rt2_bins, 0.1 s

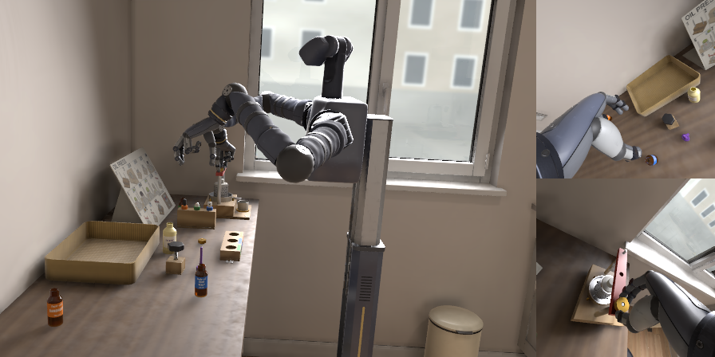R 439 -378 217, 0 0 -100, -33 -94 0, 19, tips 16 29 124, 23 65 125, 6 62 124, -10 42 56, -22 42 51. L 467 291 374, 0 0 -100, -100 0 0, 73, tips 15 -3 125, 24 -91 126, 7 -91 125, -10 -40 66, -22 -39 60. Base. Camera 299 1838 682, -3 -98 -22, -100 1 6

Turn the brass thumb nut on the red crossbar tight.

0 128 129 128 128 127 122 241 126 116 133 129 135 130 128 133 130 128 128 128 128 128 128 128 128 128 128 128 128 60 128 128 128 128 128 128 128 128 128 128 128 128 128 128 128 128 128 128
